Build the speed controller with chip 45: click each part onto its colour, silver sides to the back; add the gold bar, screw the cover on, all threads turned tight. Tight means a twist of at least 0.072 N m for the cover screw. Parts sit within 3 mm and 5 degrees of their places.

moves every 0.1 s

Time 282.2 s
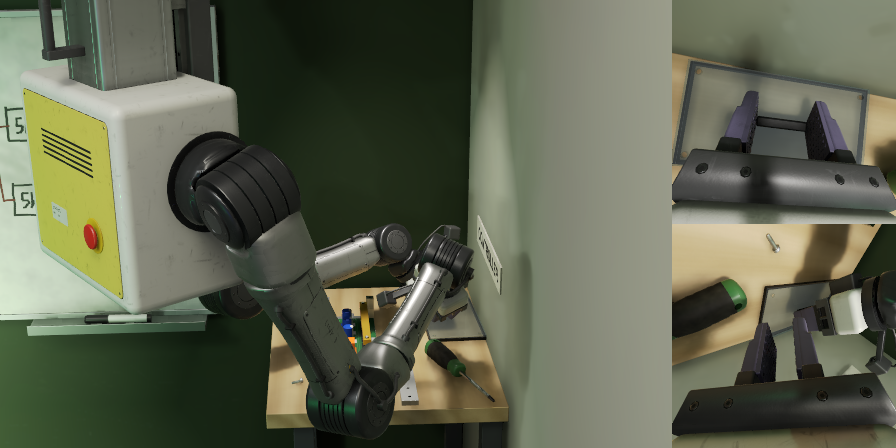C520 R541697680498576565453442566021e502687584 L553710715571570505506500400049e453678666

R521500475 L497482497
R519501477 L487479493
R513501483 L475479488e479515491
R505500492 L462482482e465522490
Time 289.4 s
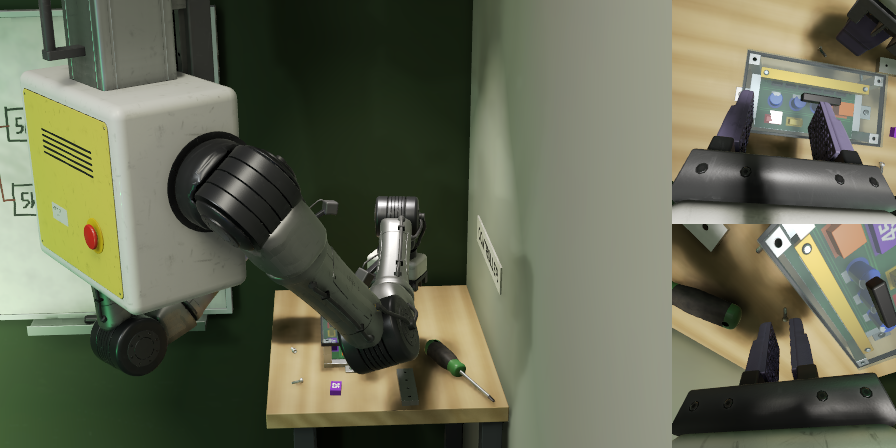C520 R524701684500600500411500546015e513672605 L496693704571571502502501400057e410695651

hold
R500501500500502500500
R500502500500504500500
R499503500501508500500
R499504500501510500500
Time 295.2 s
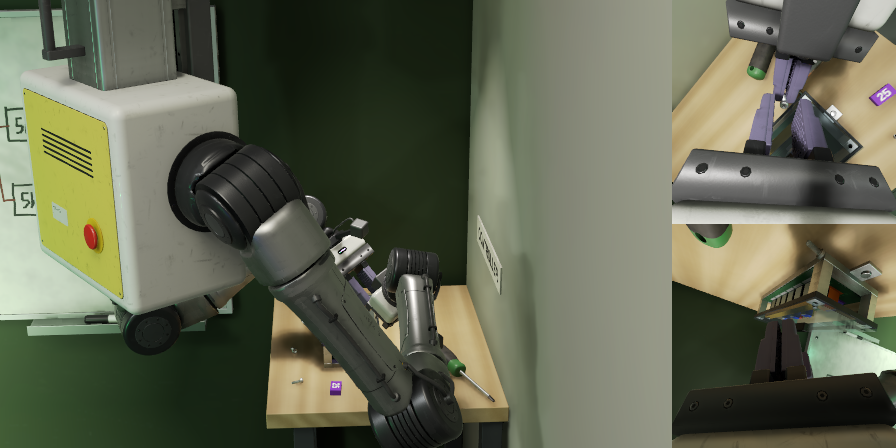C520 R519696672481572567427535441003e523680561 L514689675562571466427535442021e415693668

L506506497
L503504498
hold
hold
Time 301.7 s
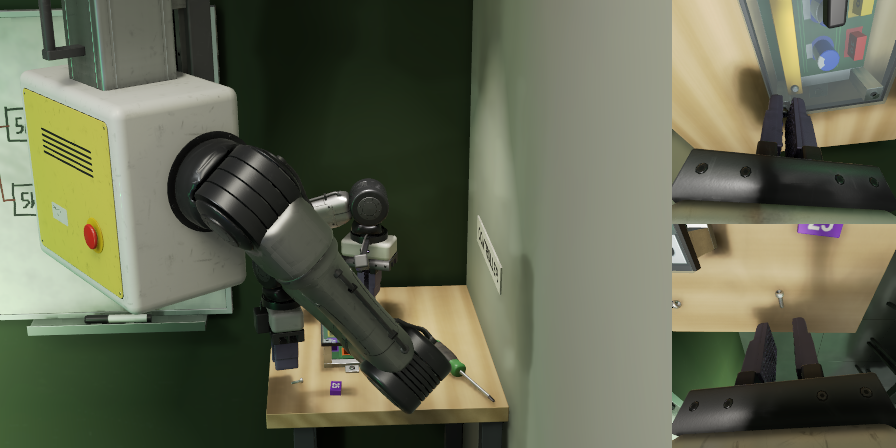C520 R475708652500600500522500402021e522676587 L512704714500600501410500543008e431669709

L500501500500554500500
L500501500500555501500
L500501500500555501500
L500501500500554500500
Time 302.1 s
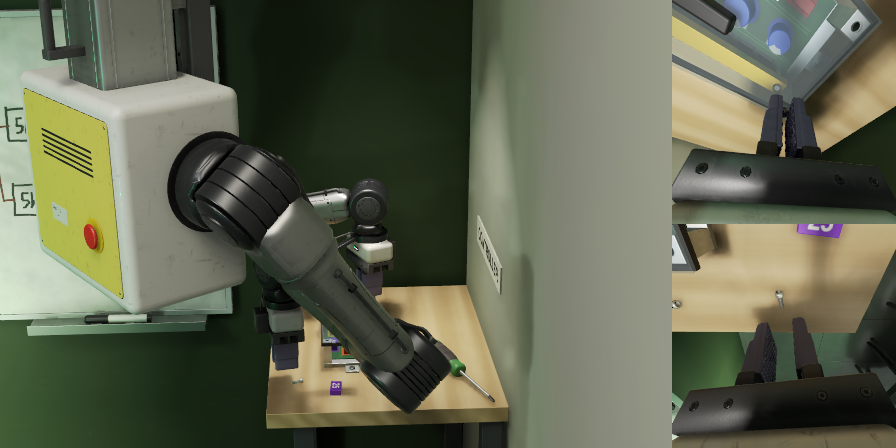C520 R475708652500600500522500402021e522676587 L512704714500600500466500594008e431663715

L500501500500554500500
L500501500500554500500
L500501500500554500500
L500501499500554500500
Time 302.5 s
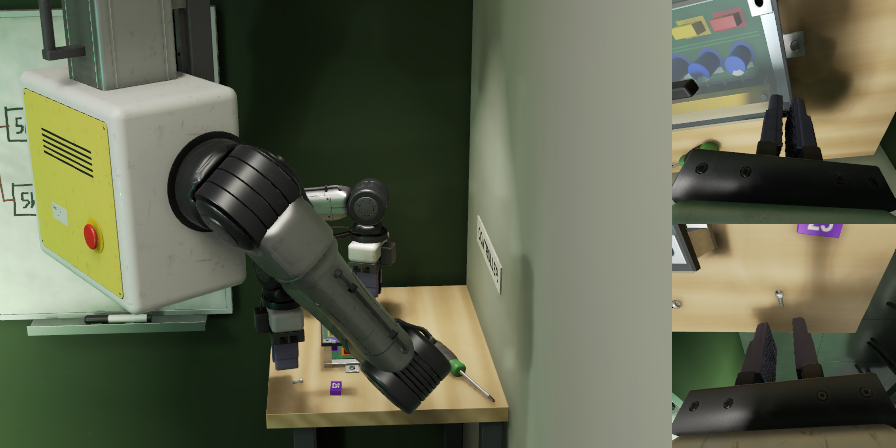C520 R475708652500600500522500402021e522676587 L512704714500600500542500591008e431658720

L500501499500555500500
L500501499500555500500
L500501499500554500500
L500501499500554500500
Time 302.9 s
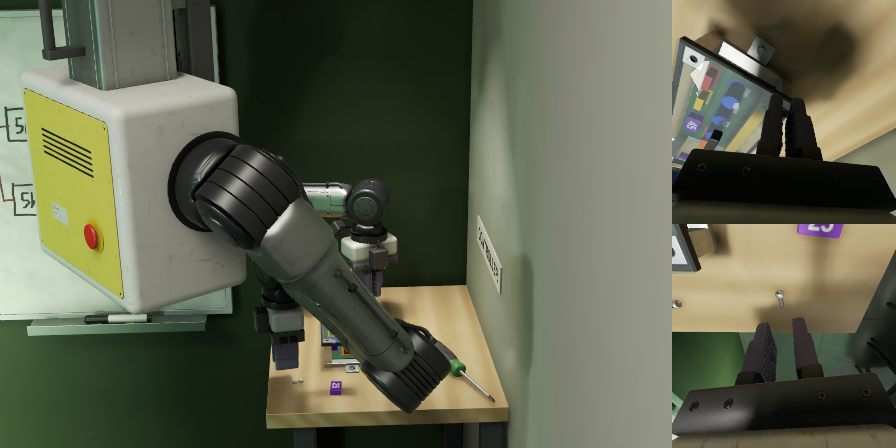C520 R475708652500600500522500402021e522676587 L512704714500600500594500535008e431653724

L500501499500555500500
L500501499500555500500
L500501499500554500500
L500501499500554500500
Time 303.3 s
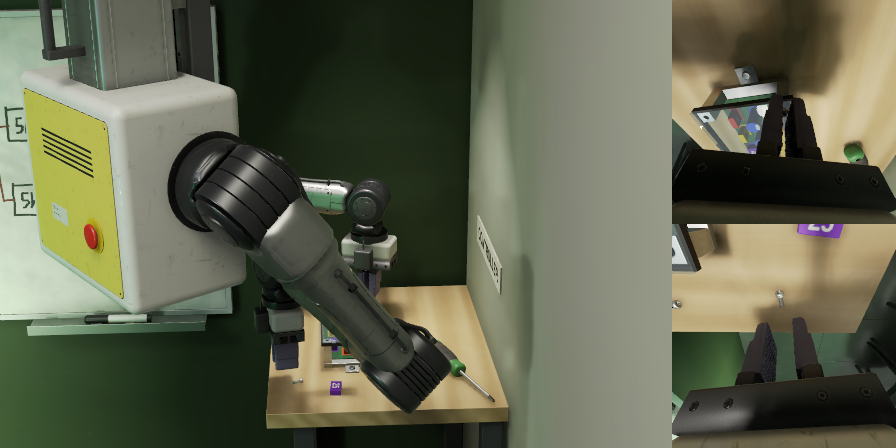C520 R475708652500600500522500402021e522676587 L512704714500600500591500459008e432648726

L500501499501554500500e504486507
L500501499500554500500
L500501499500555500500
L500501499500551501500
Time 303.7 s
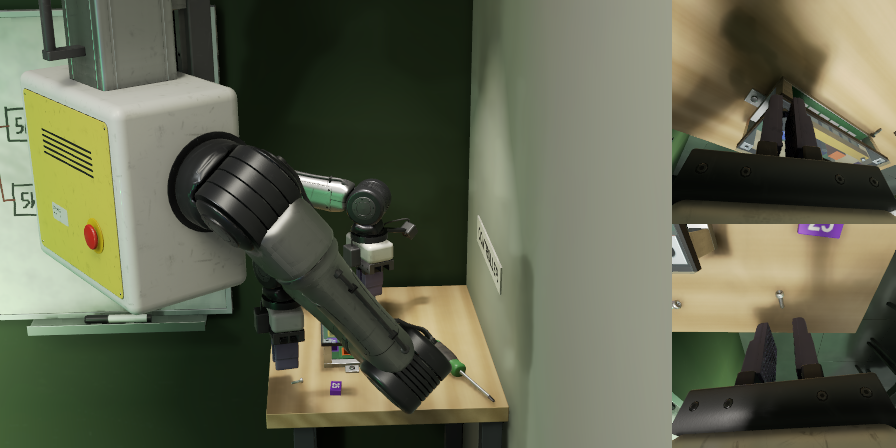C520 R475708652500600500522500402021e522676587 L512704714500600500537500407008e433643729

L500501499500533500500
L500501500500513500500
hold
hold
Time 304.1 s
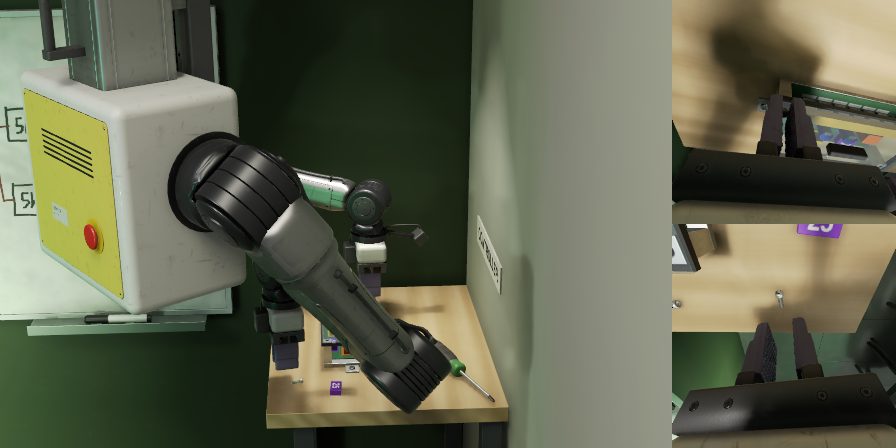C520 R475708652500600500522500402021e522676587 L512704714500600500508500400008e434642729

L500501500500500500510
L500501500500500500507
hold
hold
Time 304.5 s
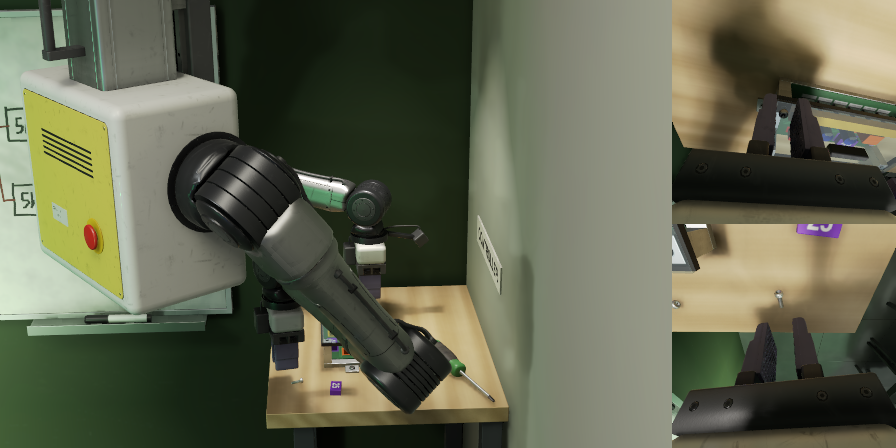C520 R475708652500600500522500402021e522676587 L512704714500600500507500400018e434642729

L501499500
hold
L500500500500496500500
L499500500500477500500
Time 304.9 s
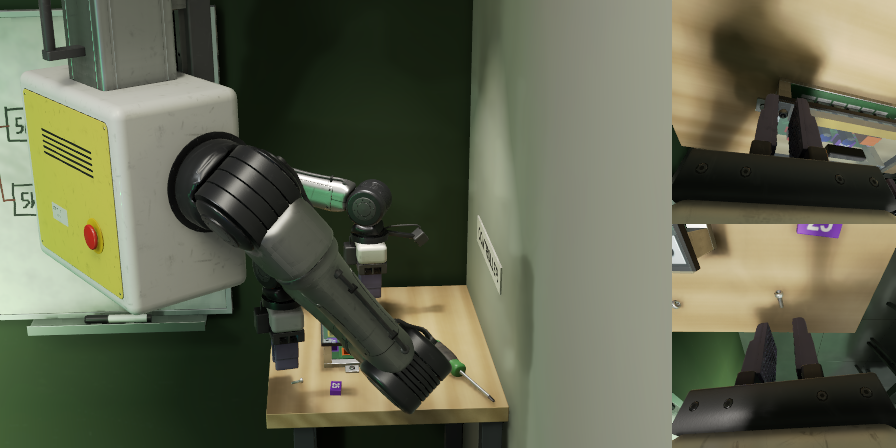C520 R475708652500600500522500402021e522676587 L512704714500600500513500401015e434642729

L499500500500456500500
L500500500500444500500
L500501500500442500500
L501500500500442500500
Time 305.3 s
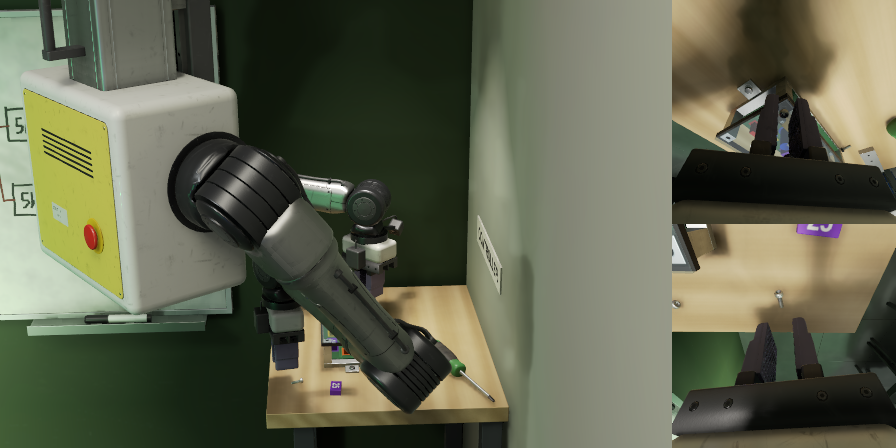C520 R475708652500600500522500402021e522676587 L512704714500600500579500439015e433646728

L500500500500442500500
L500500500500443500500
L500501500500442500500
L500501500500442500500
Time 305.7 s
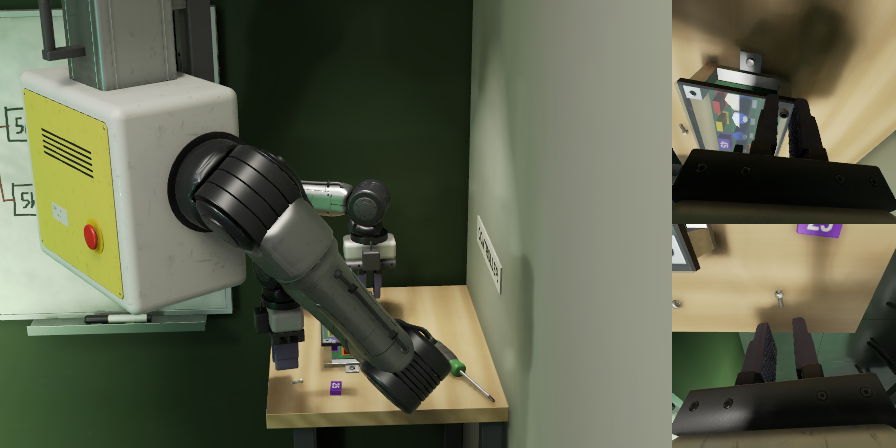C520 R475708652500600500522500402021e522676587 L512704714500600500599500516015e431651725

L500500500501442500500
L500500500500442500500
L500500500500442500500
L500500500500442500500e499511492
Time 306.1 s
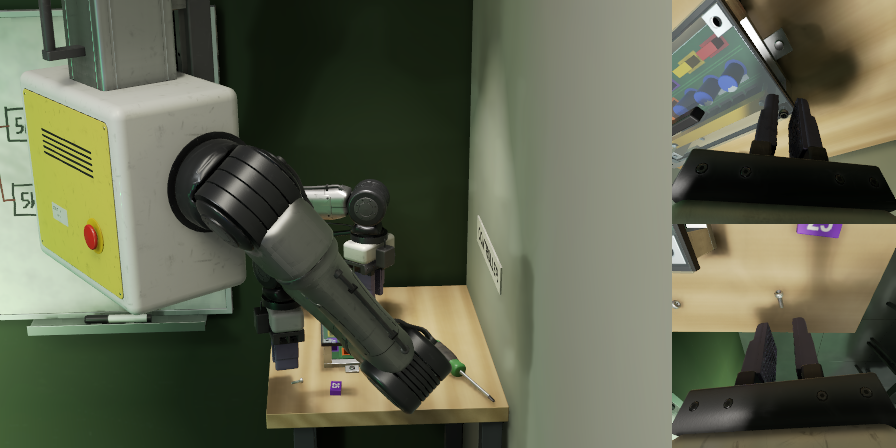C520 R475708652500600500522500402021e522676587 L512704714500600500555500584015e431657721

L500500500500443500500
L500500500500443500500
L500500500500442500500
L500500499500442500500
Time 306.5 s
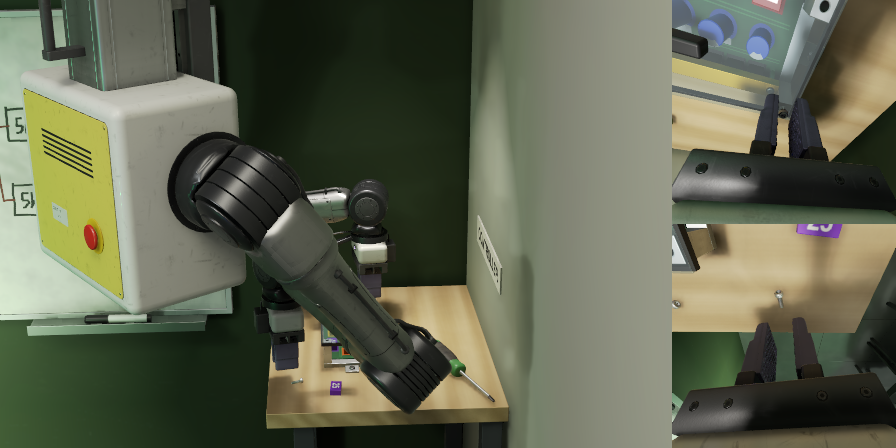C520 R475708652500600500522500402021e522676587 L512704714500600500476500597015e430662717

L500500499500442500500
L500501500500442500500
L500501500500442500500
L500500500500443500500
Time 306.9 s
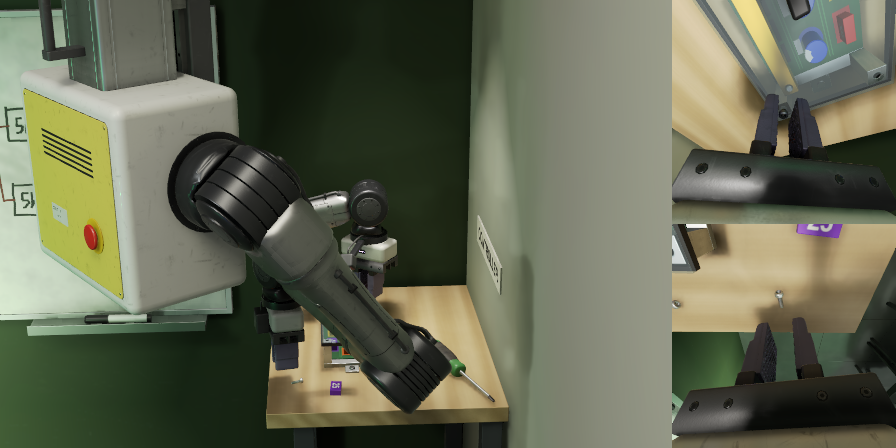C520 R475708652500600500522500402021e522676587 L512704714500600500412500548015e431668710

L500500500500443500500
L500500500500442500500e505512482
L500500500500442500500
L501500500501442500500
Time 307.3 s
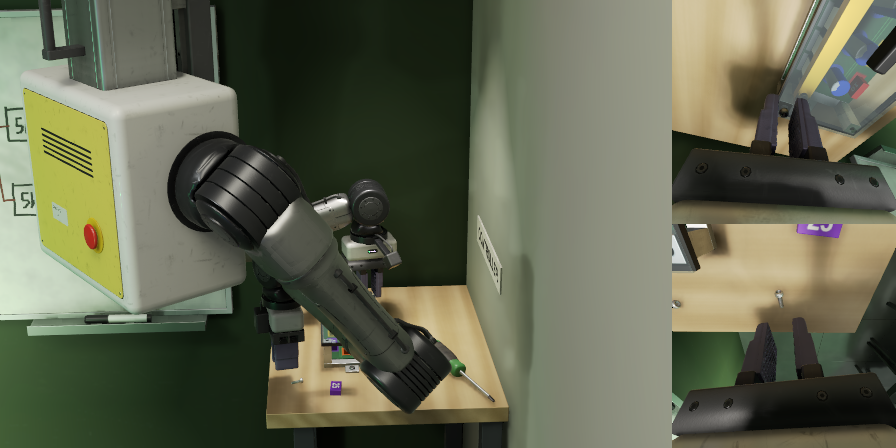C520 R475708652500600500522500402021e522676587 L512704715500600500405500468015e433674702

L500501499500443500500
L500500499500442500500
L500500500500442500500e510510476
L500500500500443500500
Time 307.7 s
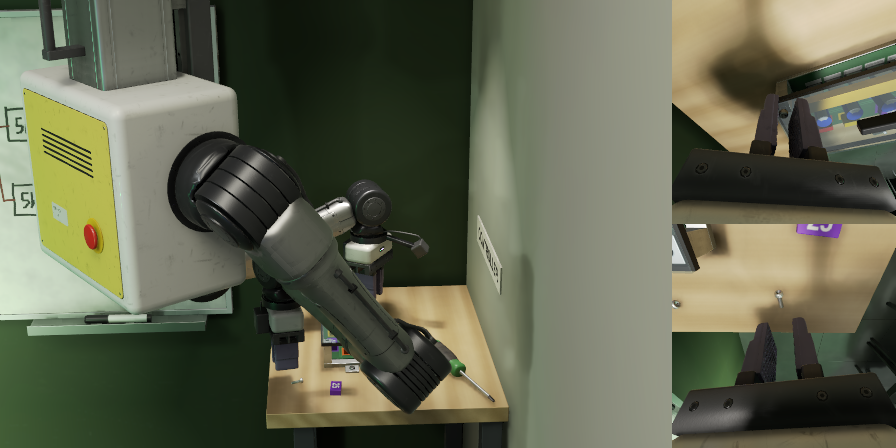C520 R475708652500600500522500402021e522676587 L512704714500600500460500408015e436679692

L500500500500448500485
hold
L500500500501500501500
L500500501501528500500
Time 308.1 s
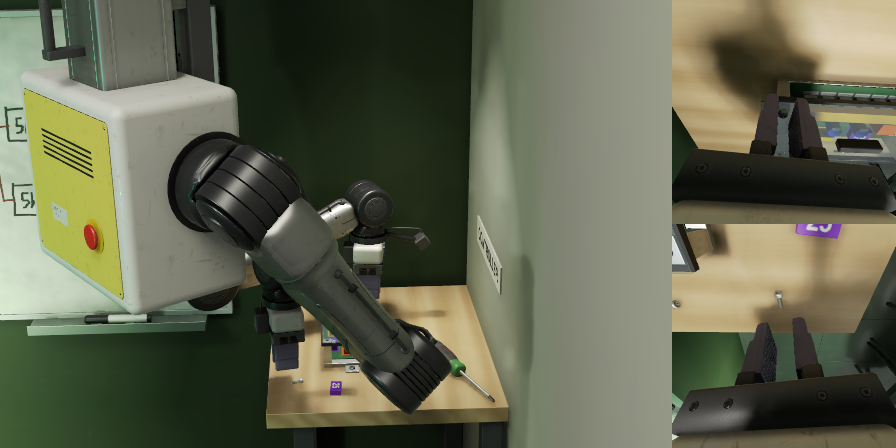C520 R475708652500600500522500402021e522676587 L512704714500600501486501401012e439680686

L500500501500547500500e489492525
L500500500500556500500
L500500500500557500500
L500500500500557500500
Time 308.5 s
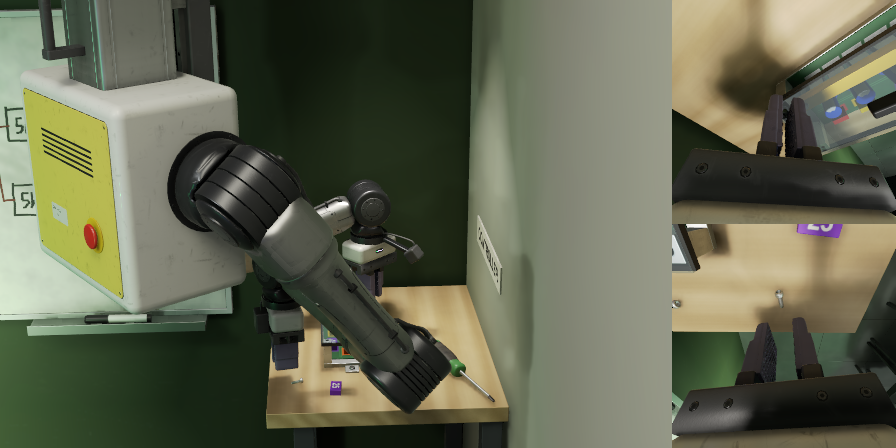C520 R475708652500600500522500402021e522676587 L512704714501600500421501439008e435677696

L500500500500557501500
L500500500500557501500e493486525
L500500500500557500500
L500500500500557500500
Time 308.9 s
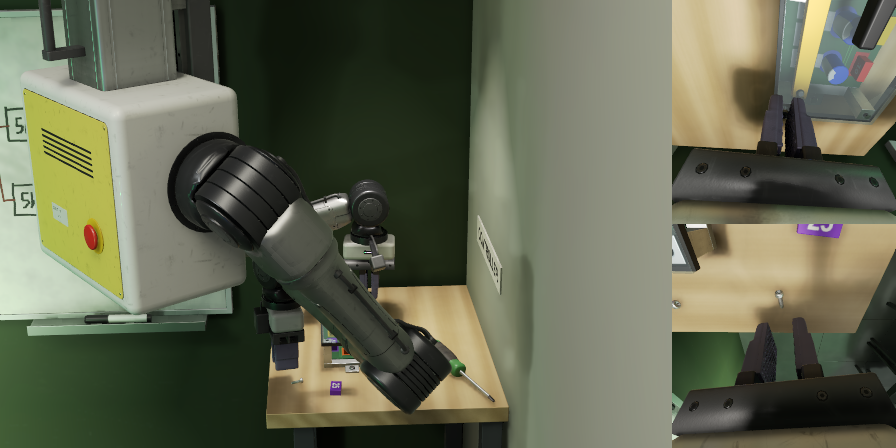C520 R475708652500600500522500402021e522676587 L512704714501600500401500516008e432672705

L500500500500557500500
L500500500500557500500
L500500500500556501500
L500499500500556500500
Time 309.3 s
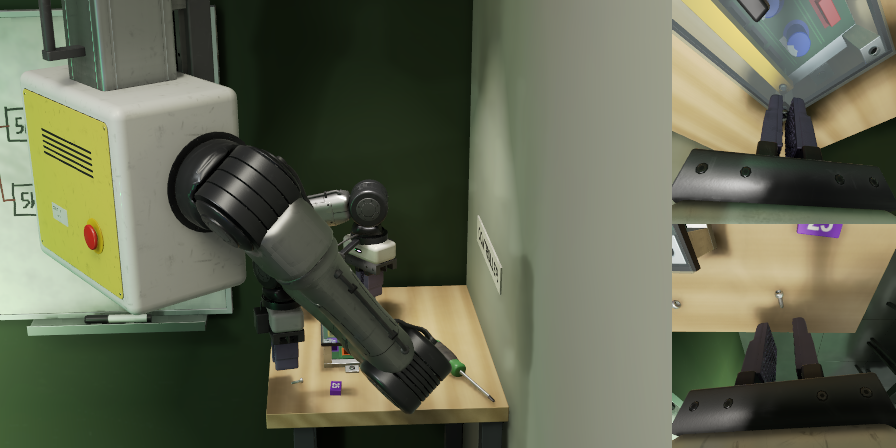C520 R475708652500600500522500402021e522676587 L512704714500600500444500583008e431666713

L500499500500557500500
L500499500501557500500
L500499500501557500500
L500499500500557500500
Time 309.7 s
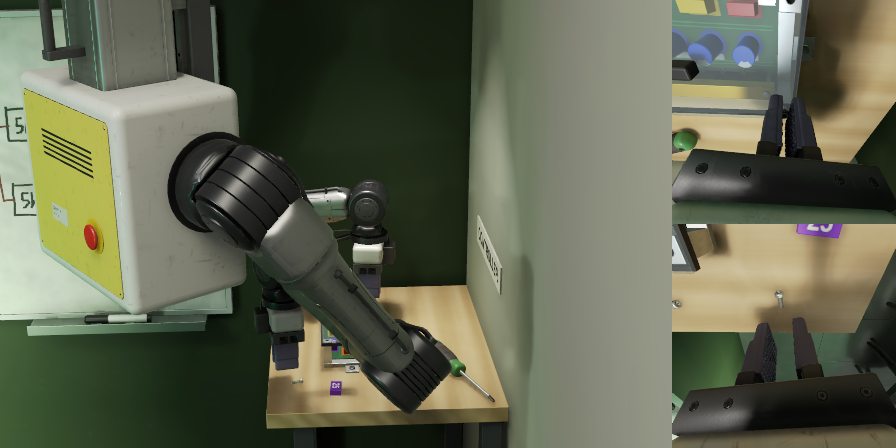C520 R475708652500600500522500402021e522676587 L512704714500600500521500598008e431660718

L500499500500557500500e501483513
L500499500500557500500
L500499500500557500500
L500499500500557500500
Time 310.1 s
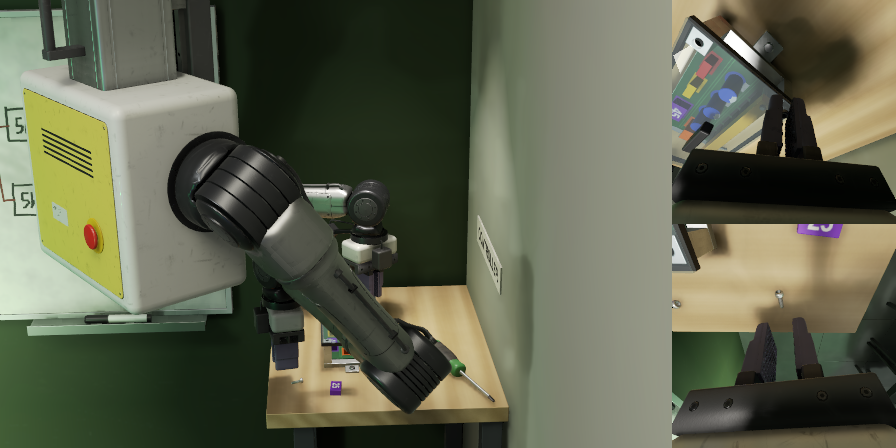C520 R475708652500600500522500402021e522676587 L512704714500600500586500552008e431654723

L500499500500557500500
L500499500500557500500
L500499500500557500500
L500499500500557500500
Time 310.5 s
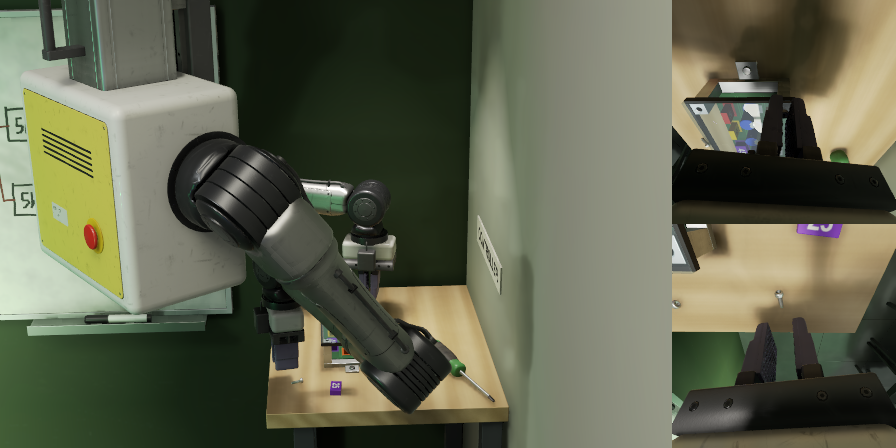C520 R475708652500600500522500402021e522676587 L512704714500600500596500473008e432649726

L500499500500557500500
L500499500500557500500
L500499500500557500500
L500499500500557500500
